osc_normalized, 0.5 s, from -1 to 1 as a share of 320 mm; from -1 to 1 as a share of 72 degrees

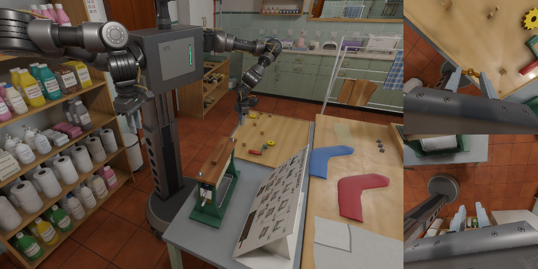R 348 -390 1231, 0 0 -100, 48 -88 0, 24. L 318 304 945, 1 -1 -100, 79 -61 1, 41. Base. Camera 958 -676 1614, -59 59 -55, 72 70 -3

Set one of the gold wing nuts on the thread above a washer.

[0.000, 0.000, 0.000, 0.000, 0.000, 0.000, 0.57, 0.218, -0.295, 0.278, 0.001, 0.000, 0.106, 0.44, 0.000, 0.000, 0.000]
